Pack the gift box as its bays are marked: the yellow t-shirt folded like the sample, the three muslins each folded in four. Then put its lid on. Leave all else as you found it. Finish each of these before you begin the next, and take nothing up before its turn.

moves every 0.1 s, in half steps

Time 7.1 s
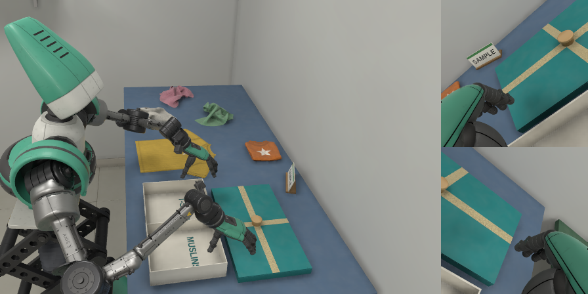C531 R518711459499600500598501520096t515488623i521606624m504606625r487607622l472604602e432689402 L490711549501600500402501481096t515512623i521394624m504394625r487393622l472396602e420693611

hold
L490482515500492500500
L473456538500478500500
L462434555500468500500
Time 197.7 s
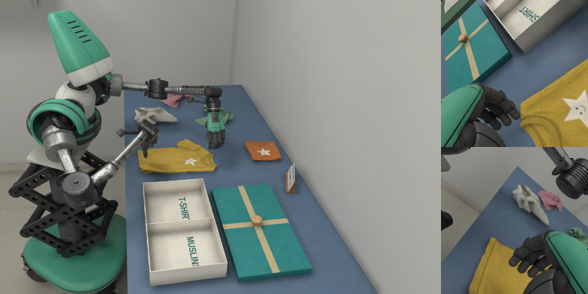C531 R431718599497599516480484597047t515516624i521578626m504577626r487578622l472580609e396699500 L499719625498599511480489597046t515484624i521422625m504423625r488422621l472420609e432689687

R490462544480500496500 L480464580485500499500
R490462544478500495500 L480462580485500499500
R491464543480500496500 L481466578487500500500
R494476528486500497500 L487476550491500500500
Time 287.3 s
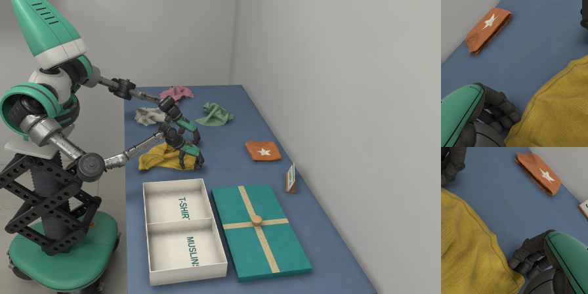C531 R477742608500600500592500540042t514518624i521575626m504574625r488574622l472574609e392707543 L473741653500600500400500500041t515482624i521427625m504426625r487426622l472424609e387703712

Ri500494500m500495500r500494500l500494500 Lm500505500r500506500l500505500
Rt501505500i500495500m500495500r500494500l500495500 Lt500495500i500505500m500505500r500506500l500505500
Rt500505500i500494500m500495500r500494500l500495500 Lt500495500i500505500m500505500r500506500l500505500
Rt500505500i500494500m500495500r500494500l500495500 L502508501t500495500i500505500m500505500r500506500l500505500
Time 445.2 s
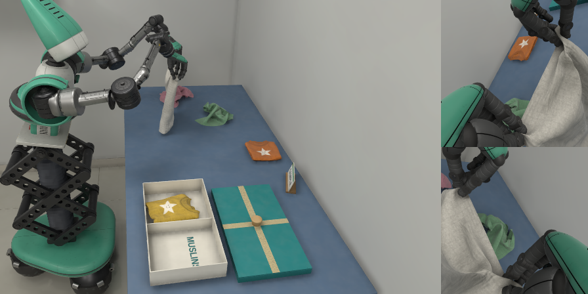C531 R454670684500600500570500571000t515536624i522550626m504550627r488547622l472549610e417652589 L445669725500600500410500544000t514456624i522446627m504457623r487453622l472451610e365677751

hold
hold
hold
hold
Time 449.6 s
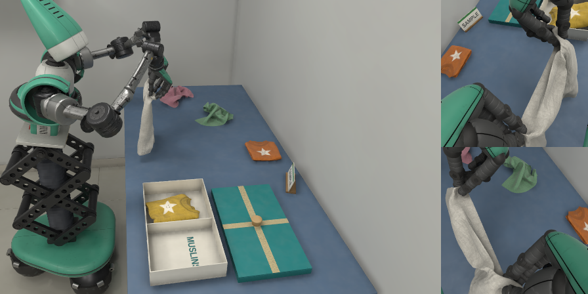C531 R437667624463592492564532570000t515536624i522550626m504550627r488547622l472549610e408659547 L429666665463593492417471549000t514456623i522446627m504457623r487453622l472451610e380658737

R544540510503500490500 L544540510502500492500
R551546511503500490500 L551546511503500490500
R547542509503500490500 L549544510503500490500
R531526505 L530528507
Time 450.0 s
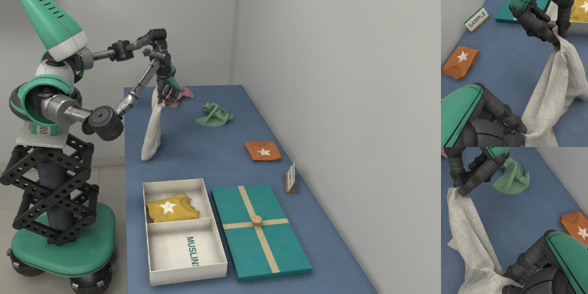C531 R447676626468595493566527570000t515536624i522550626m504550627r488547622l472549610e409663548 L439675667468595494416475548000t514456623i522446627m504457623r487453622l472451610e381662737

R512510502 L510510503500500496500
hold
hold
L500498500
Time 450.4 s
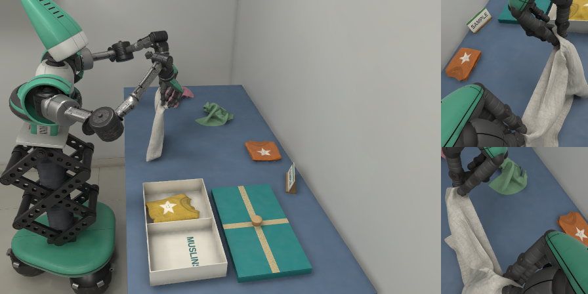C531 R449677626470595494566526570000t515536624i522550626m504550627r488547622l472549610e409663548 L440676668470595494416477548000t514456623i522446627m504457623r487453622l472451610e381662737

hold
hold
R519516503500500496500 L519516503502500496500
R538534509502500492500 L538534509502500492500
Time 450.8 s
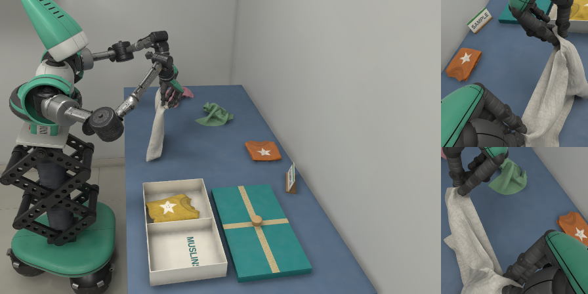C531 R449677626470595494566526570000t515536624i522550626m504550627r488547622l472549610e409664548 L440676668470595494415477548000t514456623i522446627m504457623r487453622l472451610e381663737

R551548511503500490500e503512506 L551548511502500492500
R553546510503500490500 L552548512500500491500
R553546510501500489500 L552548509501500489500
R551546511501500489500 L549546510502500488500e506512494
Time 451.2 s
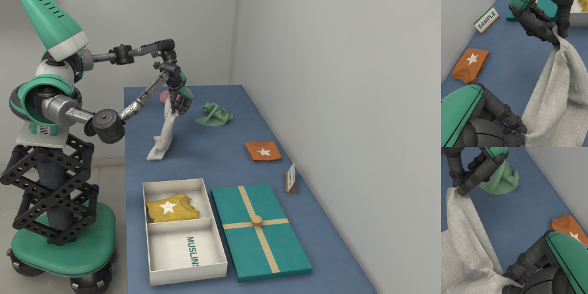C531 R461688629477597495568520571000t515536624i522550626m504550627r488547622l472549610e410667550 L452687670477597495414482548000t514456623i522446627m504457623r487453622l472451610e382667735

R549546510502500488500 L549548510504500488500
R549548510502502488500 L548546512502500488500
R549548510502502488500 L549548510502500488500
R549548510502500488500 L549548510502500488500
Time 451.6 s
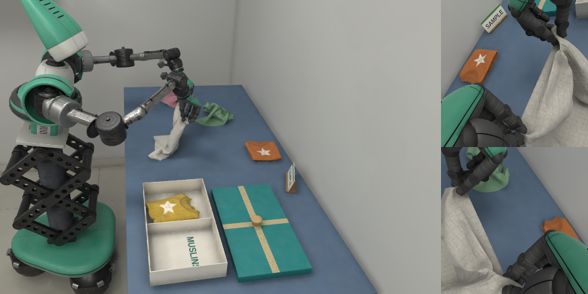C531 R470696631483599496569515571000t515536624i522550626m504550627r488547622l472549610e411671553 L461695672484599497413487548000t514455623i522446627m504457623r487453622l472451610e383670733

R547548509503500486500 L547550509502500488500
R547548509505500487500 L546548511502500488500
R547548509504500488500 L546548511502498488500
R549548510502500488500 L547548509502498488500
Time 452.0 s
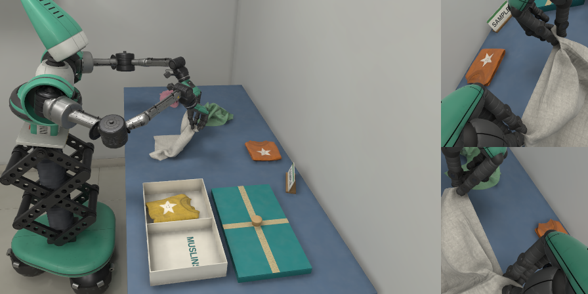C531 R481708633492600499570506571000t515536624i522550626m504550627r488547622l472549610e412675556 L473707675492600499412494547000t514455623i522446627m504457623r487453622l472451610e385674730

R549548510502500488500 L547550509502500488500
R546548511502500488500e507514522 L547548509503500486500
R543544509503500486500e503512515 L544544510503500486500
R539540507504500484500 L540540510503500486500
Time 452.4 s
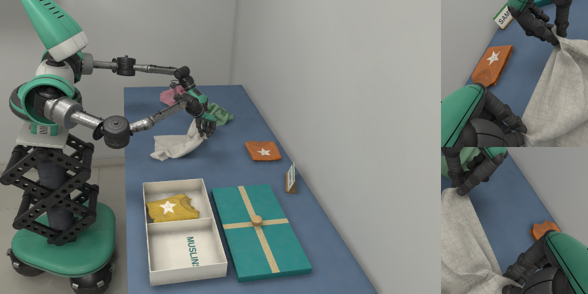C531 R491717635501600500570500571000t515537624i522550626m504550627r488547622l472549610e413678560 L483717677501600500412501547000t514455623i522446627m504457623r487453622l472451610e387678726

R537538506504500484500 L538538509504500484500
R536538508504500484500 L536540508504500484500
R539536507502502483500 L537538506504500484500
R538538509503502486500 L536538508503500486500
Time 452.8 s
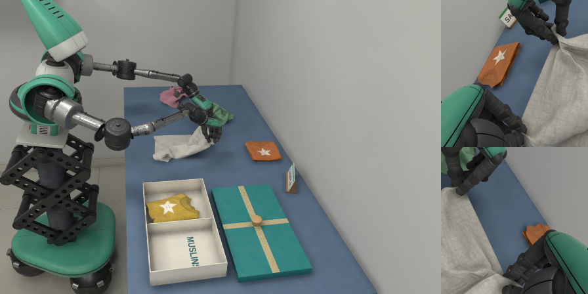C531 R499725637511599502570490571000t515537624i522550626m504550627r488547622l472549610e413682564 L491724678511599503412508548000t514455623i522446627m504457623r487453622l472451610e388682722

R538538509503500486500 L537538506501500485500
R536538508503500486500 L538536509501500485500
R531530505503500486500 L530530507503500486500
R525522504501500489500 L524522506503498490500
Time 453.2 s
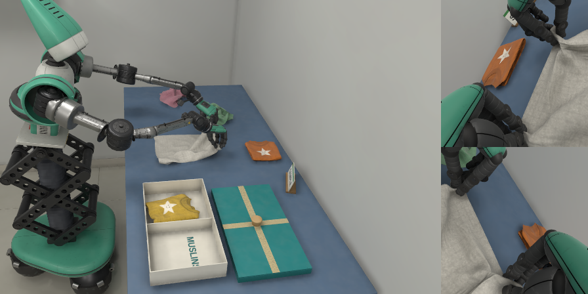C531 R506732639519598504569484571000t515537624i522550626m504550627r488547622l472549610e414686569 L498731680519598504414515548000t514455623i522446627m504457623r487453622l472451610e389685717

R520516504502500492500 L520516504502498492500
R518516505502500492500 L521516502502500492500
R520516504502500492500 L520516504502500492500
R522516505502500492500 L520518504502500492500
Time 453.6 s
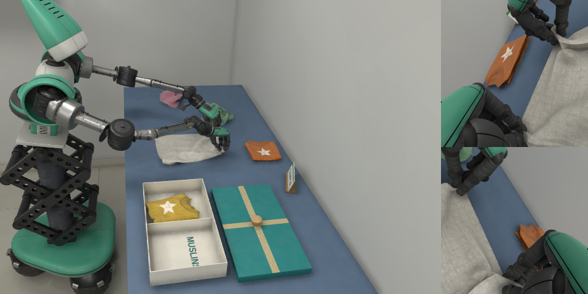C531 R511736639525597505568479571000t515537624i522550626m504550627r488547622l472549610e414688573 L503735681525597506414519548000t514455623i522446627m504457623r487453622l472451610e390686712

R522516505502500492500 L520516504500500491500
R519516503502500492500 L518516505502500492500
R511510501 L512510504
hold
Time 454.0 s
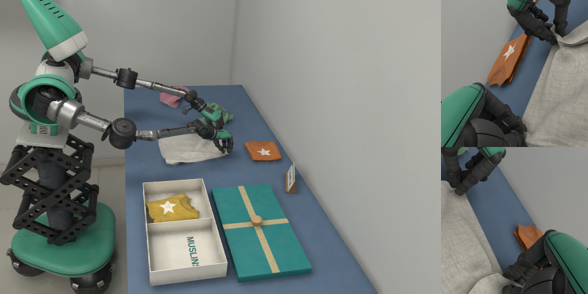C531 R516739640530595507566474570000t515537624i522550626m504550627r488547622l472549610e414689577 L507738682530595507415523548000t514455623i522446627m504457623r487453622l472451610e391686707

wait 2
L500498500
Ri496475487 Lt507463478
Rt504531485i497484492m500492494r499505501l499505501 Lt505474486i497519492m501500499r500495500l499495500
R501498498t502507496i499504499m500509498r499517501l498515501 L499498502t502499498i499499498m499485503r500486501l498484501
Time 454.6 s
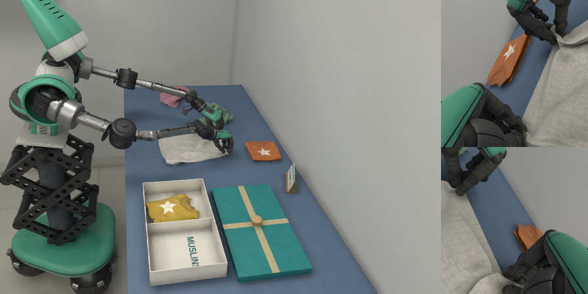C531 R516739640530595507566474570000t514537624i522550626m504550627r488548622l472549610e414689577 L507738682530595507415523548000t514455623i524446627m504457623r487452622l472450610e391686706

R503498499498500499500t501487500i499519500m500517499r499522501l498524501 L501498503t501521501i498484499m499473503r500477500l499477500
R503498499t501481501i499522500m501520500r500522500l501518499 L500500504t501528502i495479499m500475502r500482500l501483500
R501498498t500479502i499520499m501517500r501511499 L501500503t501532502i496481498r501491499l501491499
Rt500490501i500509500m500508500r501505499l502506499 L500500504498500499500t500513500i498492499m501492499r500493499l502494499
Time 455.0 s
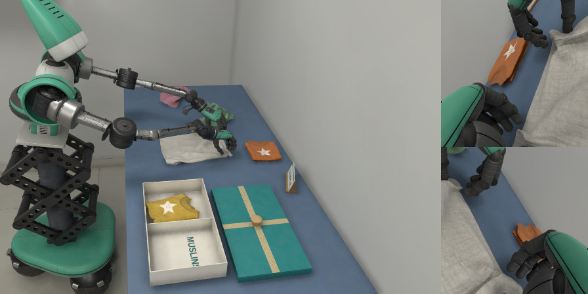C531 R516739640531595506566474570034t515522624i521571626m504571626r487572622l472571610e414689578 L507738682530595507415523548033t515478624i521428625m504430626r487431622l471429610e391686706

R501498498t500498500i500502500 Lt500502500i499499500m500497500
Rt500501500 L501498503i501502501r500496500
R503498499i500499500
L501498503
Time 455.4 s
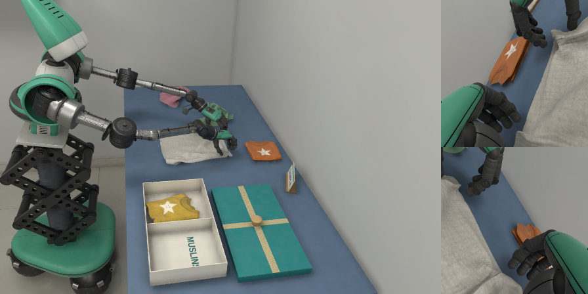C531 R516739640531595506566474571038t515520624i521574626m504573625r488573622l473575610e414689578 L508738683531595506416524548038t515480624i521427625m504427626r488426621l473424609e391686706

R501498498
R501500498 L501498503
hold
hold
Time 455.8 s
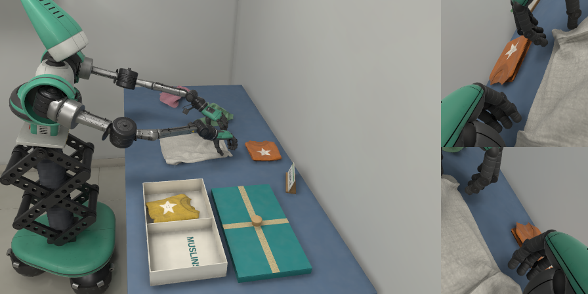C531 R517739639531595506566474570038t515520624i521574625m504573625r488573622l473575610e414688578 L508738683531595506416524548038t516480624i521427626m504427626r488426622l473424609e392686706

hold
R500482496499500506500 L498482504499502506500
R502464492497500510500 L498466508499502511500
R503452490498498512500 L499454511498500512500
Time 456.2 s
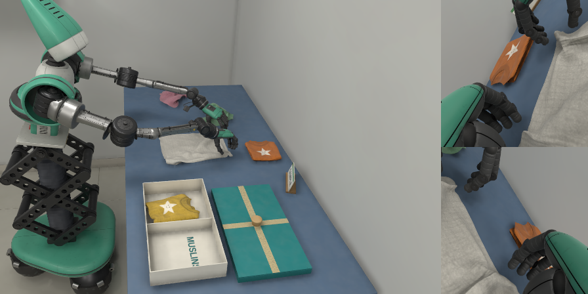C531 R517736639527596505567477571038t515520624i521573625m504573625r488573622l473575610e415686579 L508735684527596505415521548038t516480624i521427626m504427626r488426622l473424609e392683705

R501456489497498514500 L499458511497500514500
R504456488497500514500 L499460511497500514500
R503460490498500512500 L495472504
R501474494498500508500 L496486503500500504500
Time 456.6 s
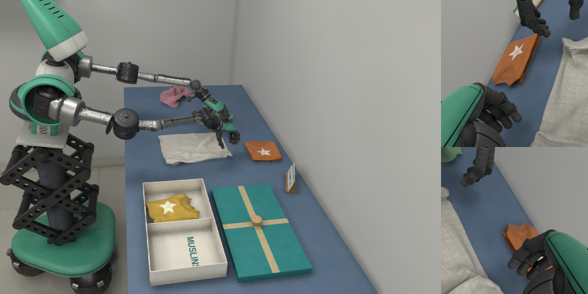C531 R517727636518598504568485571038t515520624i521573625m504573625r488573622l473575610e417680583 L507727685519598503414515548037t516480624i521427626m504427626r488426622l473424609e395675698

R501488498
hold
hold
L500498500
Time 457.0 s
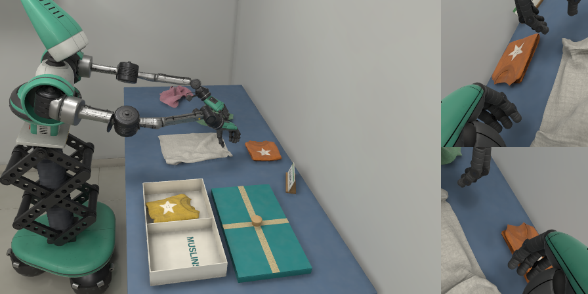C531 R517726636517599503568486572038t515520624i521573625m504573625r488573622l473575610e417679584 L507727686518598503413515548037t516480624i521427626m504427626r488426622l473424609e395675698

hold
hold
R488490496499502502500 L493486501499498502500
R477482492498502504500 L479480498500496504500e483520591
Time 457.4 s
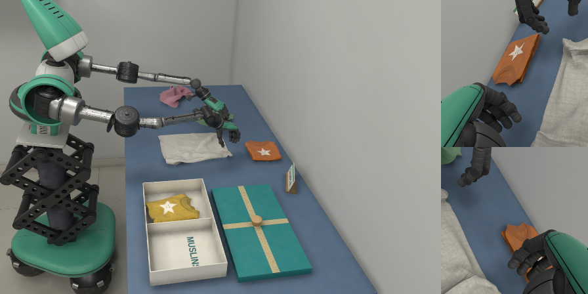C531 R517726636516599503569486571038t515520624i521573625m504573625r488573622l473575610e417679582 L507726686518598503413514548037t516480624i521427626m504427626r488426622l473424609e395675700

R469478490497502505500e497496446 L464480499502496505500e480514598
R466478491499502506500 L462484495501496507500
R464474487499504506500 L462474495499496506500
R450468483497506510500 L449464493499492511500
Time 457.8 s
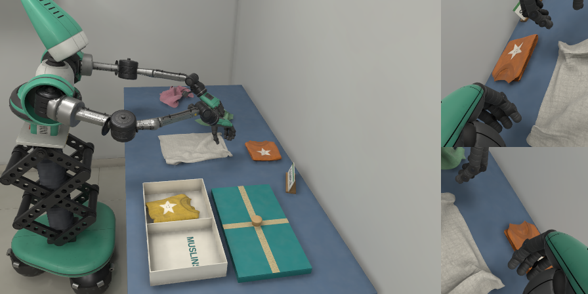C531 R511722634514599501570489570038t515520624i521573625m504573625r488573622l473575610e416678572 L501723686514599505411511545037t515480624i521427626m504427626r488426622l473424609e391677716

R437458478496506512500 L432454496500490513500
R428450478493506512500 L424448494500490513500
R425450476493506512500 L423446495500490513500e475472555
R426450477495506513500 L424446494499490515500
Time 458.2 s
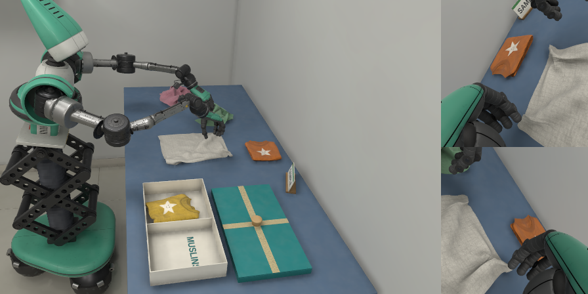C531 R496712629506600497574498567038t515520624i521573625m504573625r488573622l473575610e413676559 L485713684505600505408503538037t515480624i521427626m504427626r488426622l473424609e385674730

R430450474495506513500 L426446495500488516500
R429450476494506515500e485472460 L427448493500488516500
R428450478494508515500 L427446493499490515500
R428450478494508515500 L424446494499490515500
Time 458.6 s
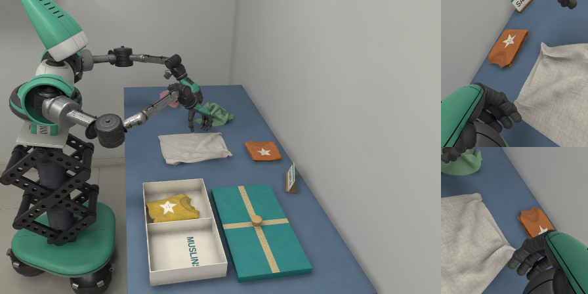C531 R482703624497600493577507563038t515520624i521573625m504573625r488573622l473575610e410671550 L469703683495600505405493530037t515480624i521427626m504427626r488426622l473424609e381668737

R427450475495506513500 L424446494500490516500
R429448476495506513500 L426446495500490516500
R437456478495506513500 L436452493500492513500e487472516
R461474488 L462470495500494509500
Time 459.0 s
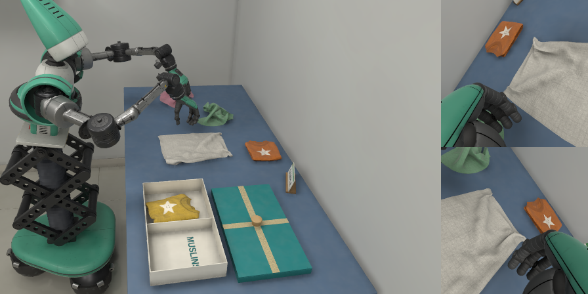C531 R469694620489599491579514559038t515520624i521573625m504573625r488573622l473575610e406668544 L456694683486599505404485524037t515480624i521427626m504427626r488426622l473424609e377664742

hold
hold
L503498499
R500498500
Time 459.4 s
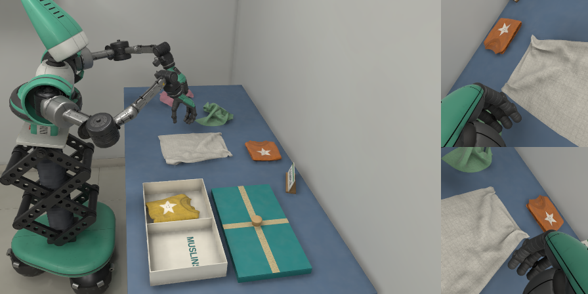C531 R466692619486599490579517558038t515520624i521573625m504573625r488573622l473575610e406667544 L453692682483598504404483522037t515480624i521427626m504427626r488426622l473424609e377663742

hold
hold
R497498501 L498498499
hold
hold
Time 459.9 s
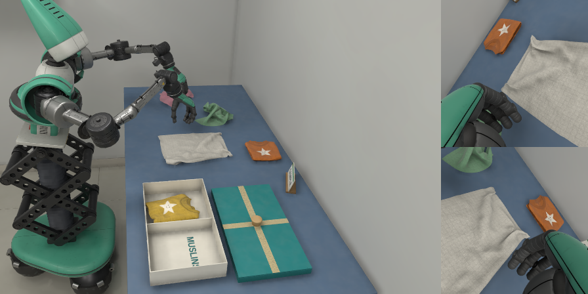C531 R465692619486599490579517559038t515520624i521573625m504573625r488573622l473575610e406667544 L452692682483598504404482523037t515480624i521427626m504427626r488426622l473424609e377663742

R514524503502508496500 L513524500500492496500
R529552509504514493500e501516503 L528552499499482493500
R539572512504518493500e501520503 L538570497498476490500
R542570511505518491500 L540570497498476490500
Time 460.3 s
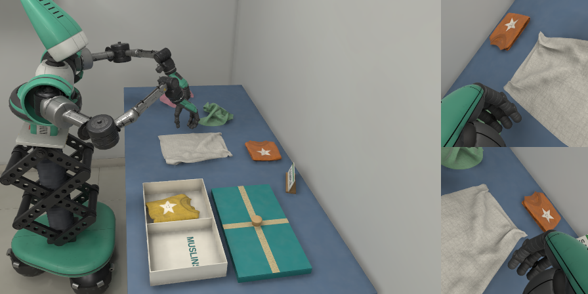C531 R469699620488599492583514554038t515520624i521573625m504573625r488573622l473575610e406670544 L456698682486599503402486515037t515480624i521427626m504427626r488426622l473424609e378666741

R539570512505520491500 L538568497499476488500
R537566511506520489500 L536566496501476489500
R536568510506518489500 L536566496501476489500
R537568511506518489500 L538568497499476488500
